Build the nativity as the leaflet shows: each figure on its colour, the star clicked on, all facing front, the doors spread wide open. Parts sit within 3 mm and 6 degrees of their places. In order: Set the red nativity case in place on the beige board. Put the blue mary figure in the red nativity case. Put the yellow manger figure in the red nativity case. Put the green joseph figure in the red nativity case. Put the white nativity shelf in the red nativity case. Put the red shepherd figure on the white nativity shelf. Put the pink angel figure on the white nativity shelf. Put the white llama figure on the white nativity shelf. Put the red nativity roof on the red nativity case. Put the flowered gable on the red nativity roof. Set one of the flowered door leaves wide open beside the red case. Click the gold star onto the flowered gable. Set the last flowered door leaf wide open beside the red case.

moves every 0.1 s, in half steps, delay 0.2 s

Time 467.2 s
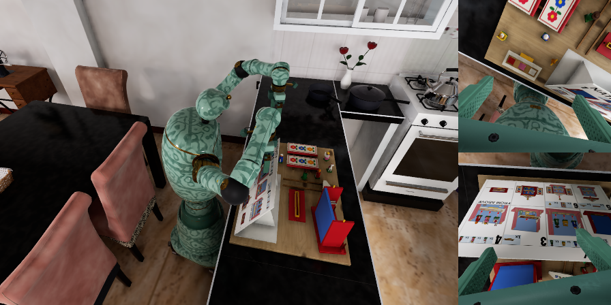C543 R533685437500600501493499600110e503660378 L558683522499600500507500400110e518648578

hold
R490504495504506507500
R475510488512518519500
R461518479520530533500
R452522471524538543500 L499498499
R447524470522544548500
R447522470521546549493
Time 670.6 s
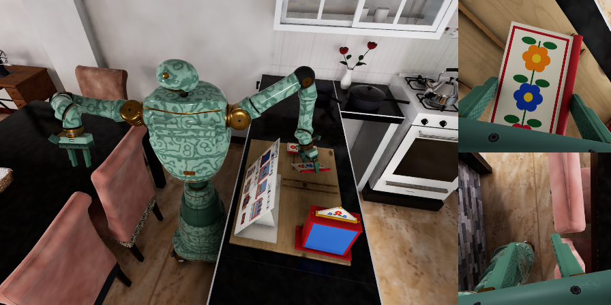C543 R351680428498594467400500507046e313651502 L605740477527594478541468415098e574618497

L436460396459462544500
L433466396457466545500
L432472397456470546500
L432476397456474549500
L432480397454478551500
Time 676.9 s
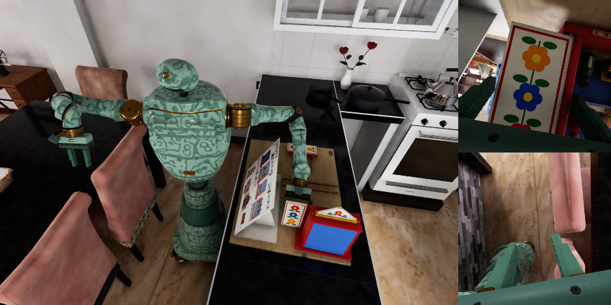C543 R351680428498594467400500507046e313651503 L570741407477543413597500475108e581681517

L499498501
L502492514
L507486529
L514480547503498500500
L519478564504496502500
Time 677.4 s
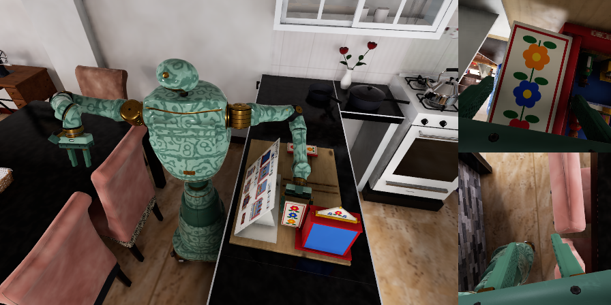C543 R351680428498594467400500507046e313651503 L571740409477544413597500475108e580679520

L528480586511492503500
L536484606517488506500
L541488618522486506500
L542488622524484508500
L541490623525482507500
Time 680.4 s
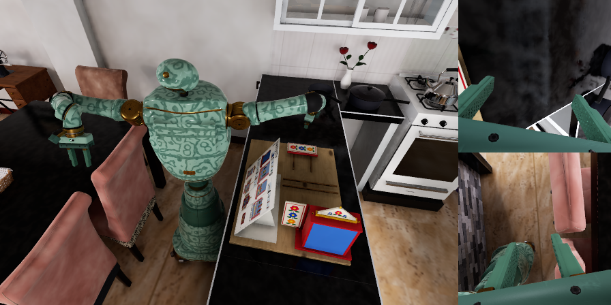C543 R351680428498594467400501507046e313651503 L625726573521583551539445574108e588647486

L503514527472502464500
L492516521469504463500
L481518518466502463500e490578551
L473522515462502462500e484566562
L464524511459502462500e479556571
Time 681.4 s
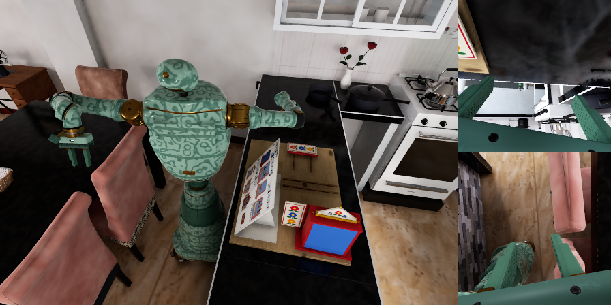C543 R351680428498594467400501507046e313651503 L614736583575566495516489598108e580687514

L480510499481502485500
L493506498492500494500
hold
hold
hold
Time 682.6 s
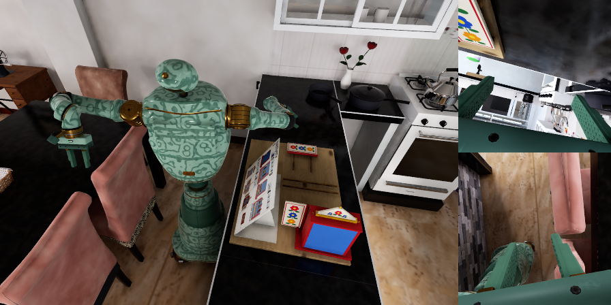C543 R350680426498594467400501507046e313651501 L609738580582555484517503599108e574693518

B510499498
B510498498
B509498498
B508499499
B507499499
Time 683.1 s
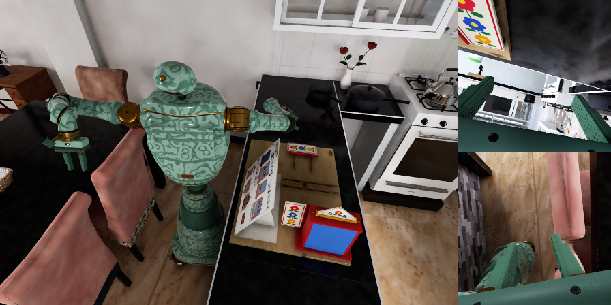C543 R349680422498594467400500508046e312651497 L608738574582555484517503598108e573693512

L501500501 B505499499
hold
B501500500
hold
B501500500
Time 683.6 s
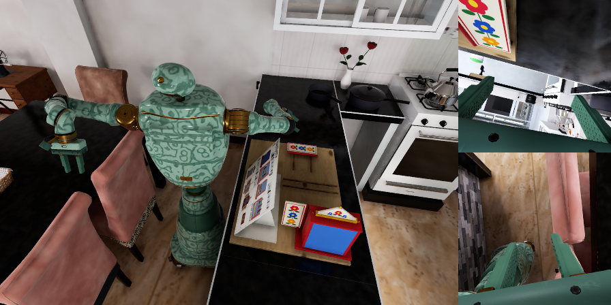C543 R348680420498594467400501508046e311651495 L608738571582555484518503598108e572693510

hold
B501500500
B502500499
B502500499
B503500500
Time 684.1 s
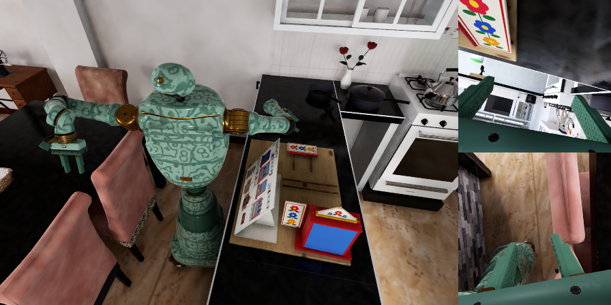C543 R348680419498594467400501508046e311651494 L608738571582555484518503598108e572693509

B503500500
B503499499
B503499499
B504499499
B504500499
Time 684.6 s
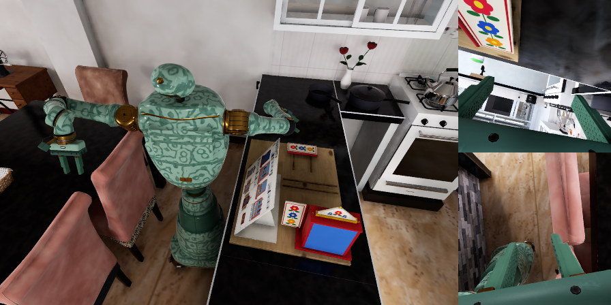C543 R348680418498594467400500509046e311651493 L608738569582555483518503598108e572693507

B504500500
B504499500
B505499499
B505499499
B505500499
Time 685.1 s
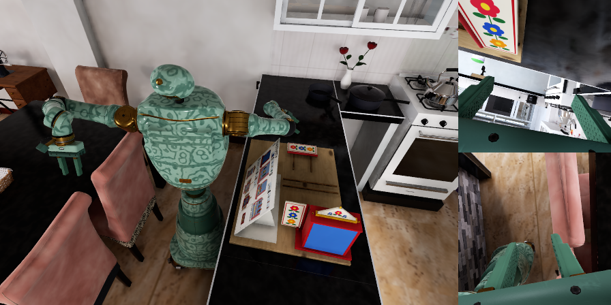C543 R347680416497594467400500509046e310651491 L608738567582555483518503598108e572693505

B505500499
B506499499
B506499499
B505499499
B505499499
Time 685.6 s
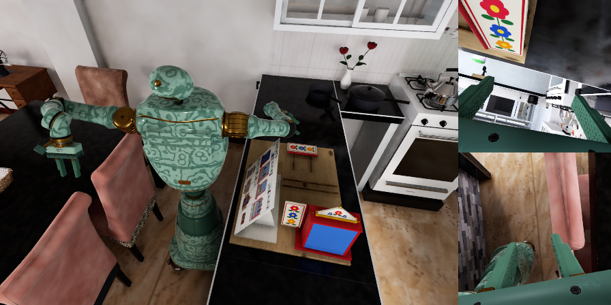C543 R346680414497594467400500509046e310651489 L607738563582555483518503598108e571693502

B506499499
B506499499
B506499499
B505500499
B505500499
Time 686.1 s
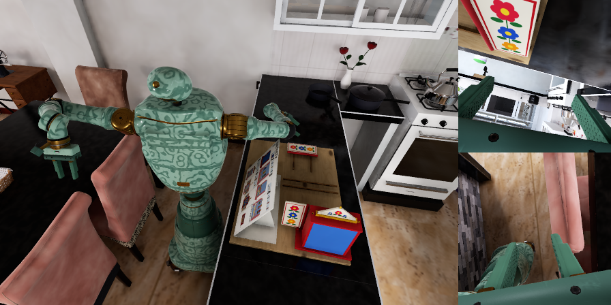C543 R345680411497594467400501509046e309651486 L607738560582555483519503598108e570693498

B505499499
B505499499
B505499499
B505499499
B505500499
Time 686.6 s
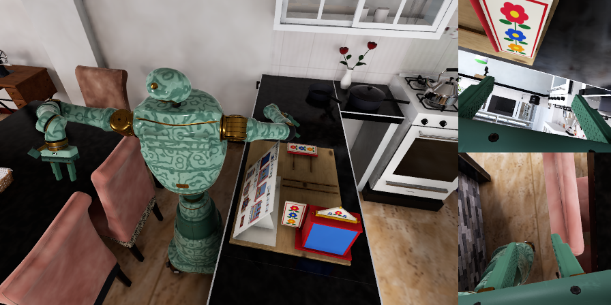C543 R344680409497594467400501510046e308651484 L606738557582555482519503598108e570693495

B505500499
B504499499
B504499499
B504500499
B503500499
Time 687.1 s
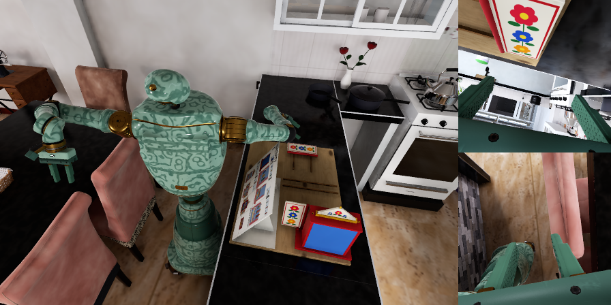C543 R343680407497594467401501510046e308651482 L606738554582555482519503598108e569693493

B503499499
B503499500
hold
B502500500
hold
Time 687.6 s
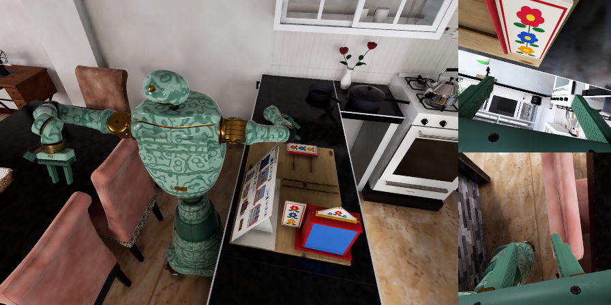C543 R343680406497594467401501510046e308651481 L606738552582555482520503598108e569693491

B501500499
hold
B501500500
hold
B502500500
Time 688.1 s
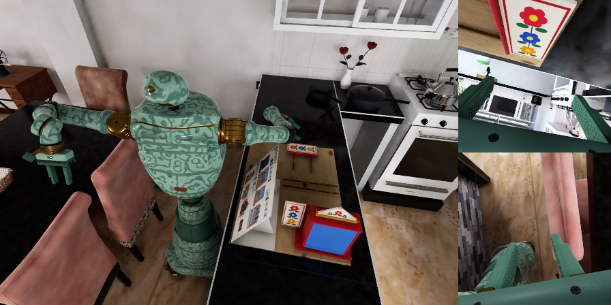C543 R343680405497594467401501510046e307651481 L606738551582555482520503598108e569693490

B504499499
B507499498
B508499498
B509499498
B509499499
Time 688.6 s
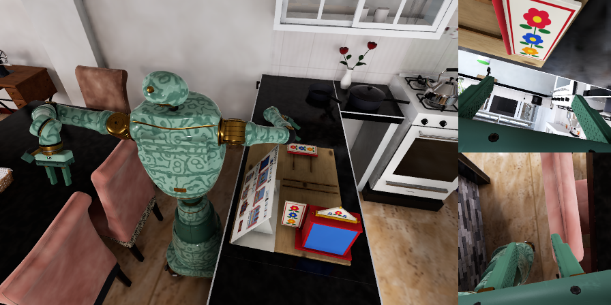C543 R342680404497594467401501511046e307651479 L606738548582555481520503598108e568693487

B509499499
B508499499
B507499498
hold
B502500500
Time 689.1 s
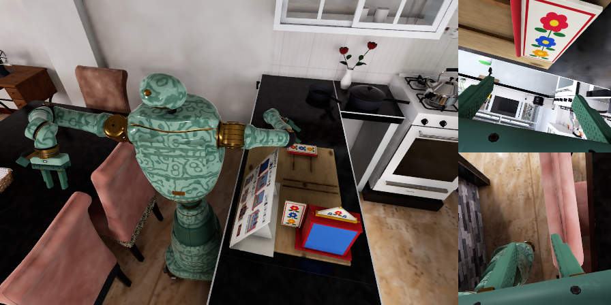C543 R341680399497594467401501511046e306651475 L605738543581555481521503598108e568693482

hold
hold
hold
hold
Le504488504
Le507476507
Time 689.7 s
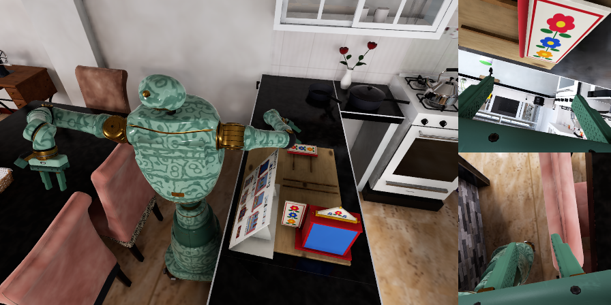C543 R340680399497594467401501511046e306651475 L605738542581555481521503598108e568693482

Le508470509
Le507472507
hold
hold
L501500499
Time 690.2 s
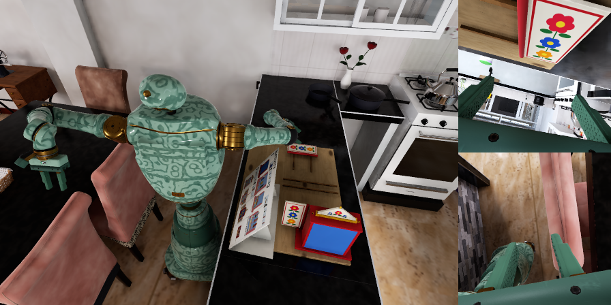C543 R341680399497594467401501511046e306651475 L605738542582555481521503598108e569687483

hold
hold
hold
B501500503
B502499512
B503498524
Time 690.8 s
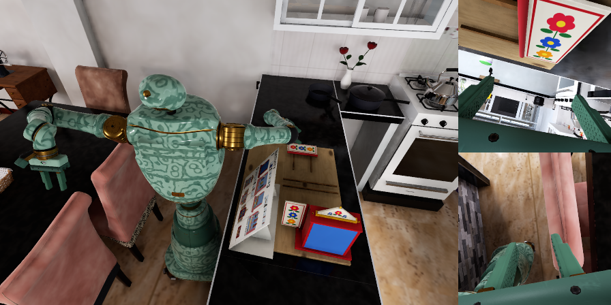C543 R341680399497594467401501511046e306651474 L605738542581555481521503598108e569687484

B504498537
B505497550
B506497560
B508496568
B509496573
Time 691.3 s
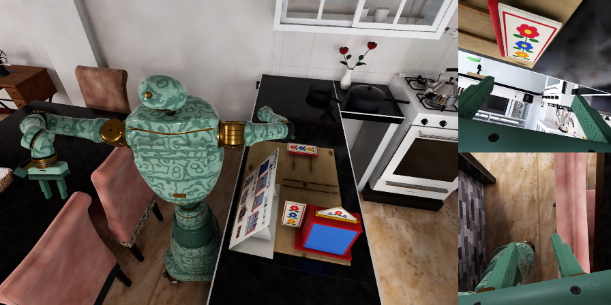C543 R349680384501594467400500499046e305651452 L593738560583555492508503600108e564687500

B509496577
B509496578
B509496577
B508496572
B507496566
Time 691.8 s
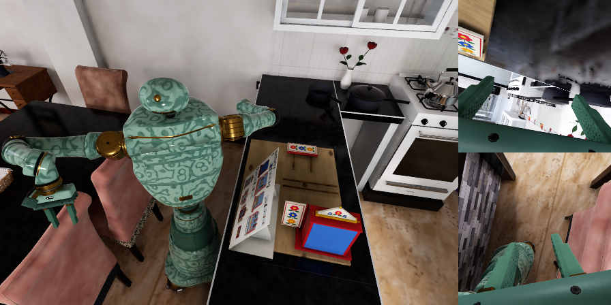C543 R372680357510594468404501472046e312651409 L560738592582555514481503598108e547687527

B506497557
B505497547
B504498535
B503499522
hold
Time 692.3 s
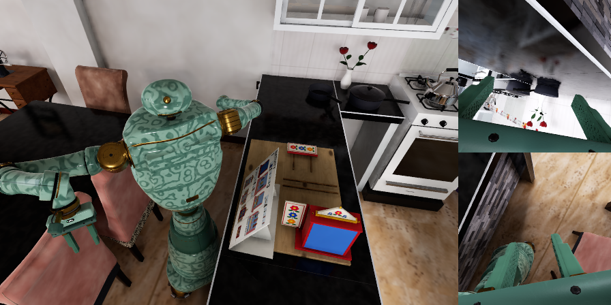C543 R395680341516594471412500452046e323651382 L528738611577555531460503592108e532687543

hold
hold
hold
hold
L503502497500500503500
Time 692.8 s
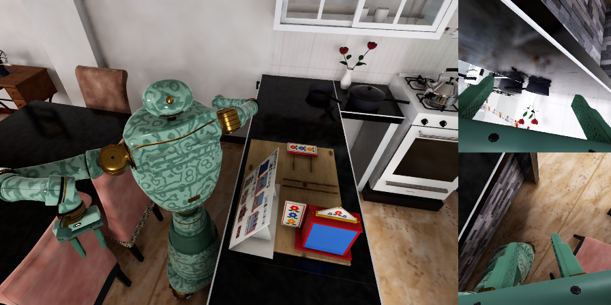C543 R398680339517594471414500450046e325651380 L524738613577555533458503591108e531687544

L516518491501502516500e526500487
L533536483503504533500e553494472
L546548468504506545500e578478458
L548552455505506555500
L541550438502506558500
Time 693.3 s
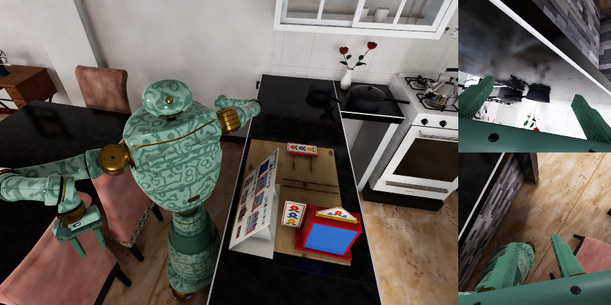C543 R398680340517594471414501450046e325651380 L529743610568566533460495592108e541685539

L531540419498506557488
L525528398494510552500
L523516383491514546490
L522502376489518538500
L520490372486522532490
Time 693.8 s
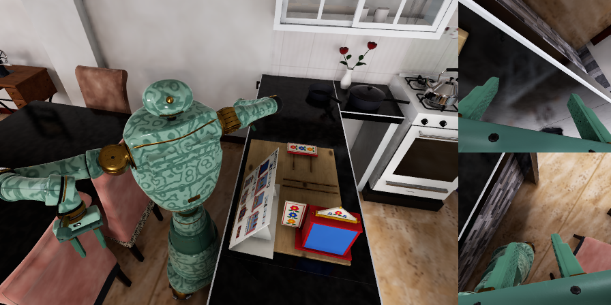C543 R398680339517594471414500450046e325651380 L538754589532590530473479594087e561666522

L520478369484528523500
L522468371482532516492
L520458375481536512500
L517452378480538508493
L514446377479540503500
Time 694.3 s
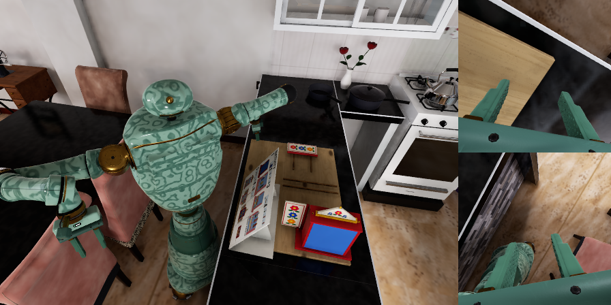C543 R398680339517594471414500450046e325651380 L544749556515598514500486599069e567642507

L512444380479540501493
L508446391482540498500e479426451
L506452407483540497492e463420475
L508466432489538497500e433408524
L510478458494534497500e411412563
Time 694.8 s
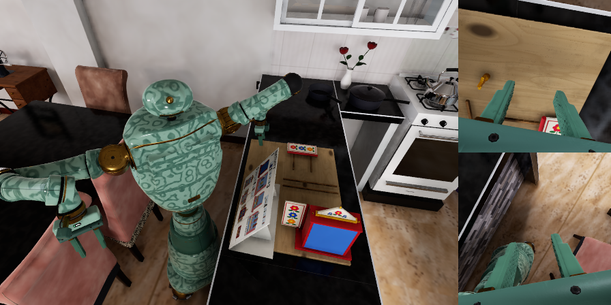C543 R398680339517594471414500450046e325651380 L547735526514599493535501594047e563622493

L508494473499532499492e414438577
L504510477503530503500e428470578
L501522477504522507492e436494584
L495528474502510511500e433512598
L492532474502500511495e423536617
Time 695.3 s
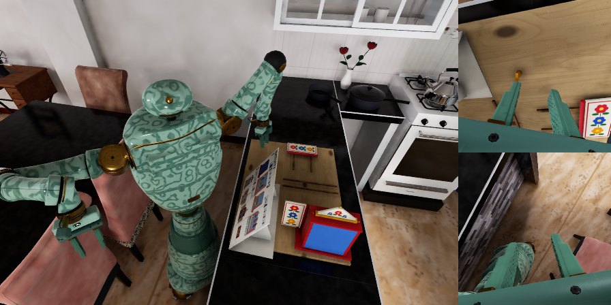C543 R398680339517594471414501450046e325651380 L548733516511599487561504579031e542608512

L498536474504494510500e438558609
L505542470507492510500e480570576
L521546464512488510500e524574541
L534546460515484508500e550572516
L537538466514486503500e551560502
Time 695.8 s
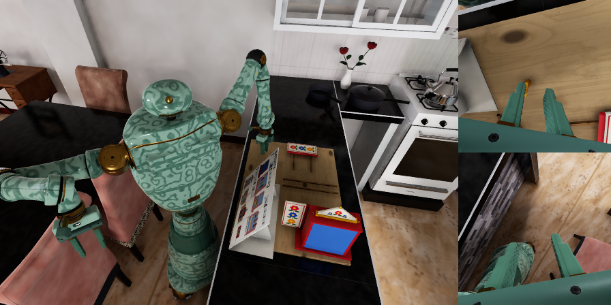C543 R398680340517594471414501450046e325651380 L548743509502600491558506581026e533623535

L531526474508488500500
L517514486504494499500
L506504495
hold
L500498500500500500500
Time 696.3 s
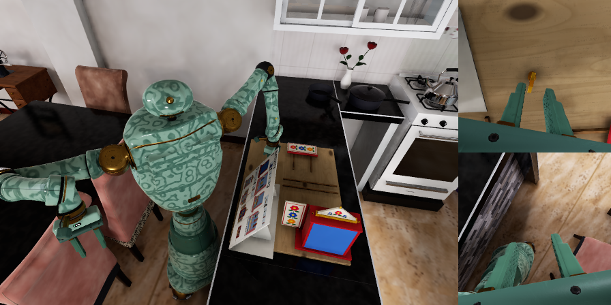C543 R398680339517594471414501450046e325651380 L556751503500600500550500587026e542633535

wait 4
L499500501
hold
L499500501
hold
hold
hold
L497514497500502500500
L493530493500504500500
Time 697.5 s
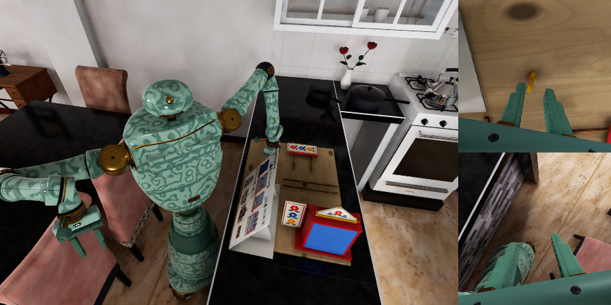C543 R398680339517594471414501450046e325651380 L555751503500600500550500587026e542632535

L495540494
L497540497501502501500
L500530500
L500516500
L500506500
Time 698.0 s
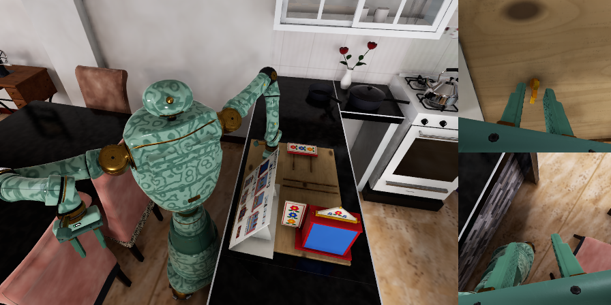C543 R398680339517594471414501450046e325651380 L555758502500600500552500586026e546639534

L499502501
hold
hold
L500500500499500499474
hold
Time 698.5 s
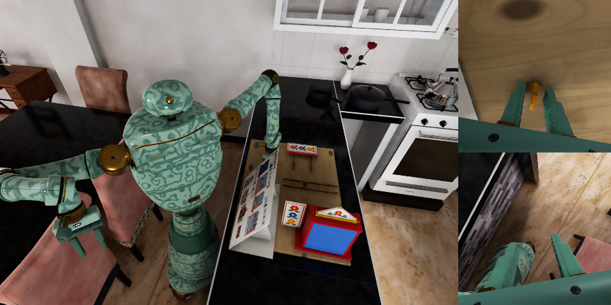C543 R398680339517594471414500450046e325651380 L554761502499600500552500585026e548641534

L500498500500500500500
hold
L501500499
L501488499e490494507
L500474500
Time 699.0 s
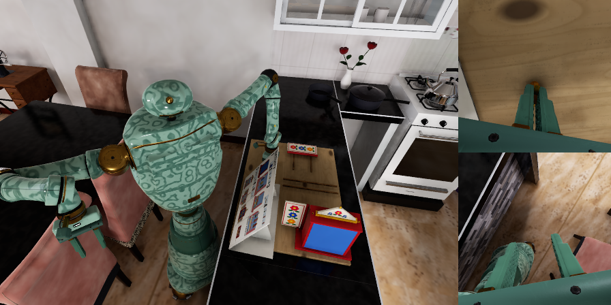C543 R398680339517594471414500450046e325651380 L554760502500600500552500585005e547641534

L499466501
L497470500
L500482500
hold
hold
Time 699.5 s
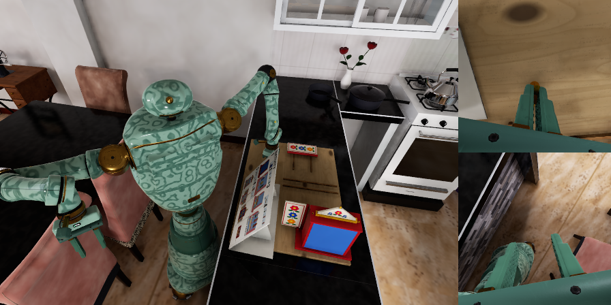C543 R398680339517594471414501450046e325651380 L554754502500600500552500585005e544635535

hold
L530484500497506491500
L565468497496510481500
L594454495494514473500e476476506
L609444491490516468500e473480509
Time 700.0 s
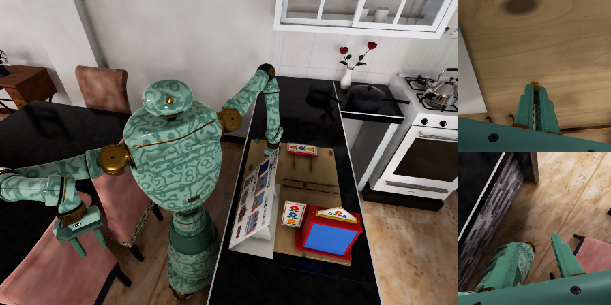C543 R398680339517594471414500450046e325651380 L561751501506600499555498583005e542633535

L617438485488516467500e476484509
L615436477490514466500
L610432466489510464500
L604430453487506466500e494510511
L593430438487502468500e502524511
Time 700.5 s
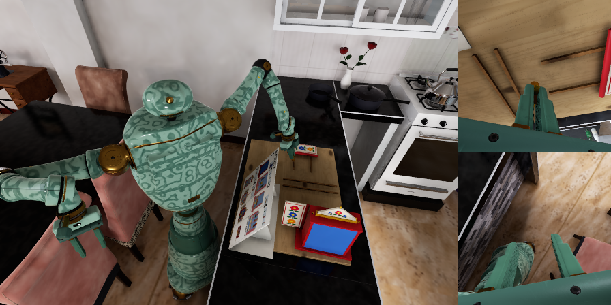C543 R398680339517594471414500450046e325651380 L587737497530595489563489577005e538629536

L581432422485498473500e512534508
L564436408485492478500e524538499
L548440396486490483500e537538490
L532446388486488488500e549538479
L524450385487490495500e558538465
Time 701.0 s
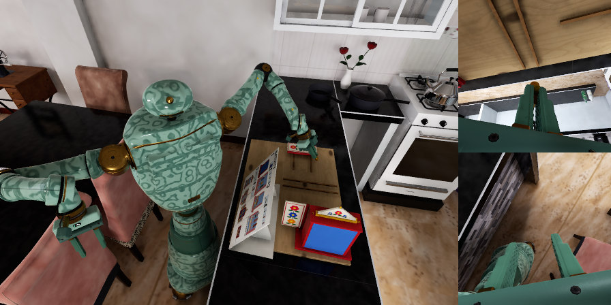C543 R398680339517594471414500450046e325651380 L610718475553582479558484580005e542637536

L517456383489492502500e562542456
L512460380490496510500e566550447
L511462383494504520500e569560436
L511462389498510527500e568574426
L508466403500512530500
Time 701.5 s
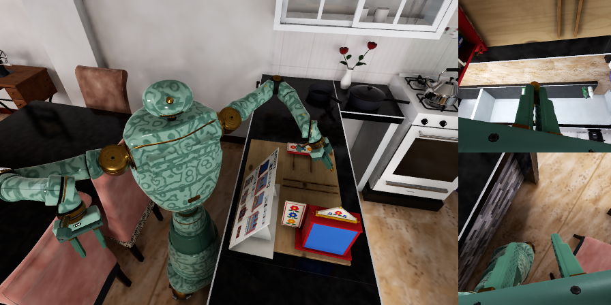C543 R398680339517594471414500450046e325651380 L614707443550583474554494584005e559649524

L505468417503510530500
L500468429507508529500
L494468435509502527500
L488466432512494524500
L480462426513488523500
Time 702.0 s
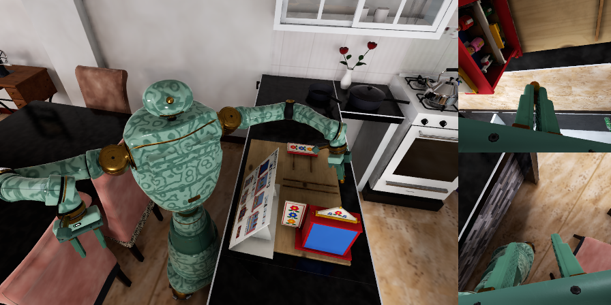C543 R398680339517594471414500450046e325651380 L615698421523594474560507580005e573669498

L471456415518478522500
L461450408519470521500
L455448405519466518500
L455454411518464516500
L464476429514470512500
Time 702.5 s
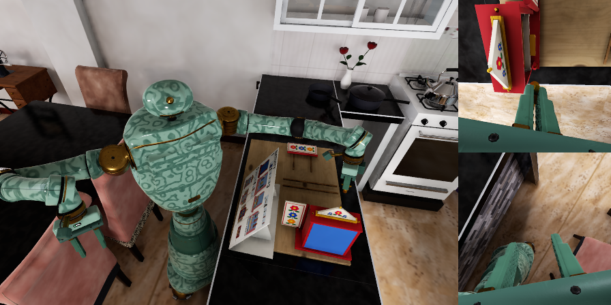C543 R398680339517594471414500450046e325651380 L607687398506599491541505591005e574662462

L475500452510478507500
L487518477
L497524494
L501516501500500500500
hold
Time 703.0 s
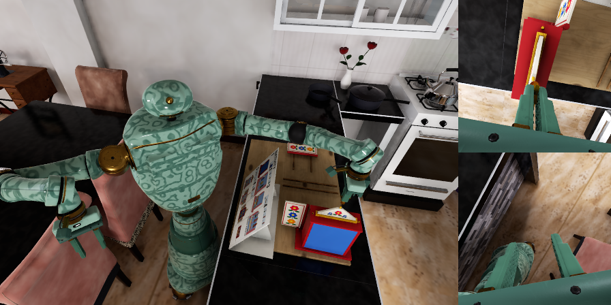C543 R398680339517594471414500450046e325651380 L601687387501600500525500597005e569657447

hold
hold
L499504499
L499508499503500500500
L497510497
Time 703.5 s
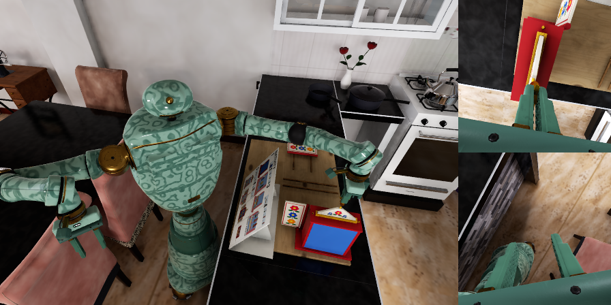C543 R398680339517594471414501450046e325651380 L601688387501600500525500597005e569657447

L497508497504502499500
L499510499
L500510500
L500510500
L501510501
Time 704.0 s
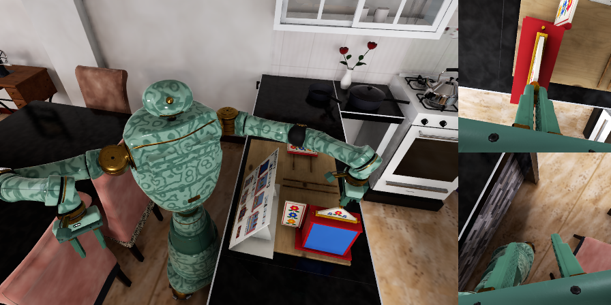C543 R398680339517594471414501450046e325651380 L601690386501600503526497597005e569658446

L499510501
L499510501
L499510501
L501512501
L501516501
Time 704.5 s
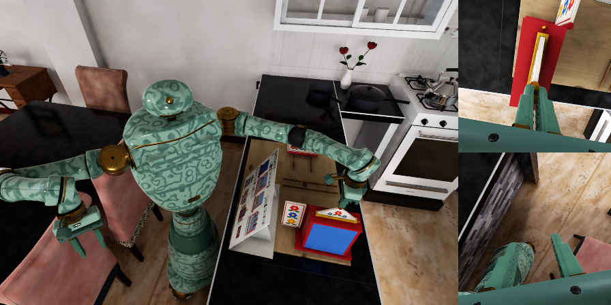C543 R398680339517594471414501450046e325651380 L600693386502600502526497597005e569660447

L501520501
L503500500500500500500
hold
L500500500
L499500501
